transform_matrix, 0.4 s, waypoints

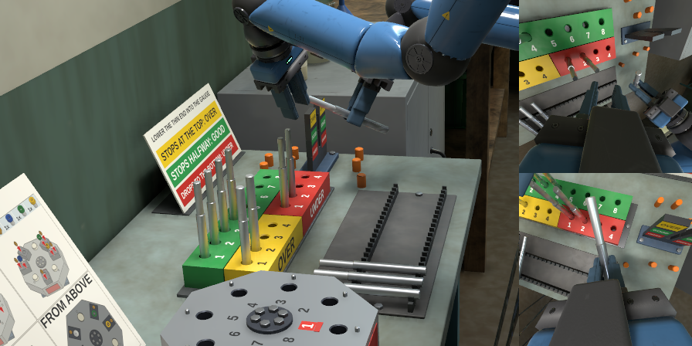R 405 -214 158, 44 21 -87, 35 -93 -5, 14. L 493 -100 220, -16 -41 -90, -42 -80 44, 28. Base. Camera 219 1328 681, 22 -90 -37, -98 -21 -8
right matrix: 0.828 0.354 0.435 0.405 0.287 -0.934 0.213 -0.214 0.482 -0.051 -0.875 0.158; gripper: 0.014
left matrix: 0.895 -0.416 -0.161 0.493 -0.444 -0.797 -0.409 -0.100 0.042 0.438 -0.898 0.220; gripper: 0.028
base: 0.000 0.000 0.000

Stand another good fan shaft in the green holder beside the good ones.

right matrix: 0.640 0.527 0.559 0.413 0.392 -0.850 0.353 -0.156 0.661 -0.007 -0.750 0.153; gripper: 0.000
left matrix: 0.898 -0.293 -0.328 0.484 -0.432 -0.729 -0.530 -0.093 -0.084 0.618 -0.782 0.234
